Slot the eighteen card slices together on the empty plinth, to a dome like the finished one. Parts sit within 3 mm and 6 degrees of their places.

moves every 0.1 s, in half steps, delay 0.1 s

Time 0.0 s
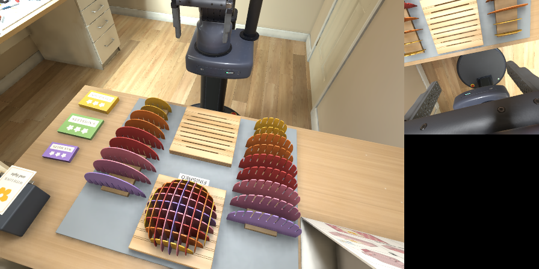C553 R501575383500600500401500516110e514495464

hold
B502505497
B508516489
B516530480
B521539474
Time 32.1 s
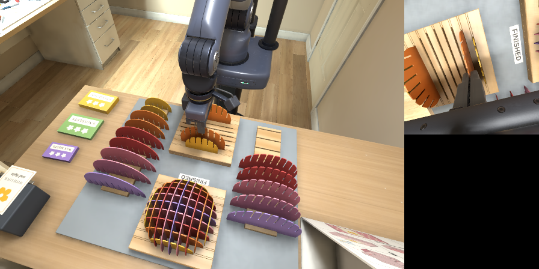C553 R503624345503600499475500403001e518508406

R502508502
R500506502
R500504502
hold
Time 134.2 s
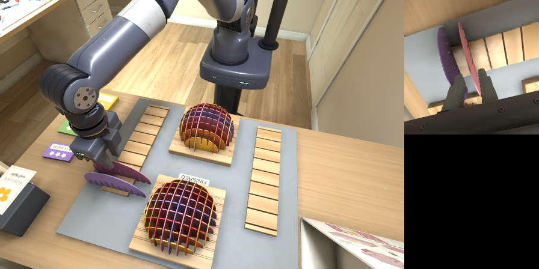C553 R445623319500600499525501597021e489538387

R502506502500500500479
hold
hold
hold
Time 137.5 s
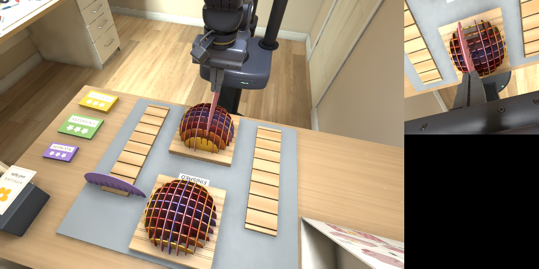C553 R511597357500600500403500524001e526498430

R498536500
R498540500
R500540502
R500542502
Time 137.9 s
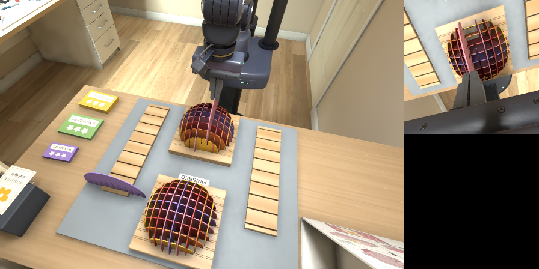C553 R511604356500600500403500524001e525499425

R500540502
R498540502
R498538500
R500528500
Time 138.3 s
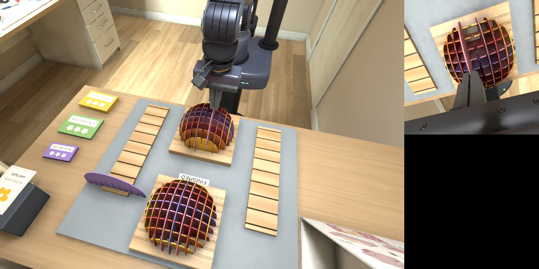C553 R511615356500600500403500524001e524501420

R500514502
hold
R498500502
hold
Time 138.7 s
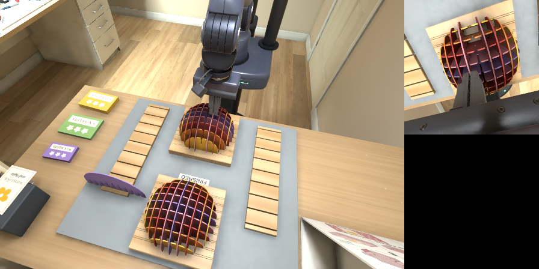C553 R511617357500600500403500524001e524501419

hold
R500500502500500502510
R500500502500500502507
R500498500500500500500
hold
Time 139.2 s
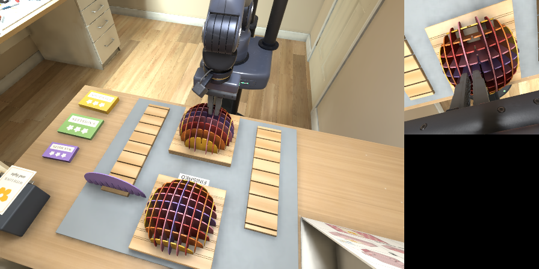C553 R511617357499600500403499524006e524501419

R498496500
R494482500500504500500
R488464492500510500518
R466458477500526500500
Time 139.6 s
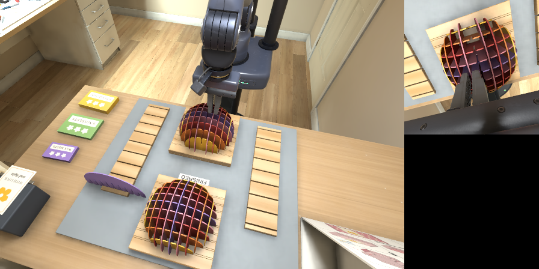C553 R509613356499600500404499528007e524501420

R439464459500542500500
R423474448500552500500
R417482442500556500500
R413488440500556500500
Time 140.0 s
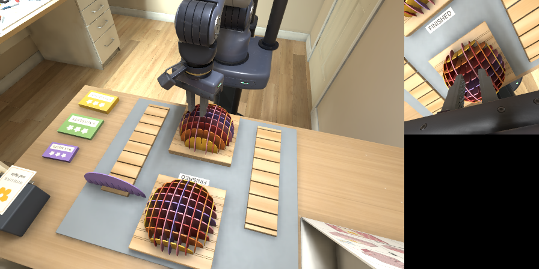C553 R494607345500600500420499561024e518504414

R413492440498556500500
R413498440498556500500
R415500442500556500500
R413504440500558500500
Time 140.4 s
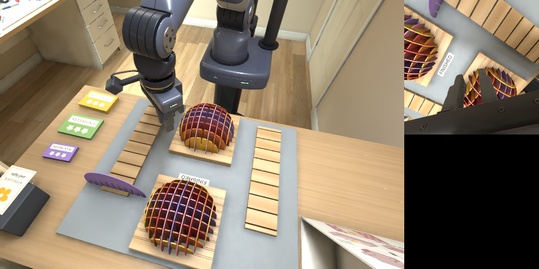C553 R472606330500600501458500591024e508514402

R415508442498556502500
R417512442498554502500
R417516442498556500500
R419524444500556500500
